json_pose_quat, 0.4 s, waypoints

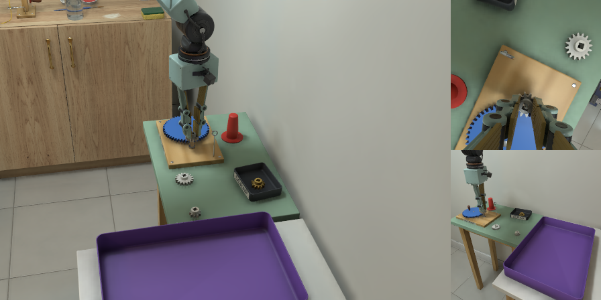R 912 159 888, 0 0 -100, -95 -30 1, 20. Camera 610 -1239 1830, 23 78 -58, 97 -25 5
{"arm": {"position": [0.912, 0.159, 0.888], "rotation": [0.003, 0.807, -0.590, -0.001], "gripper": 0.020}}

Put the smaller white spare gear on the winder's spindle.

{"arm": {"position": [0.912, 0.158, 0.862], "rotation": [0.001, 0.807, -0.590, 0.001], "gripper": 0.000}}
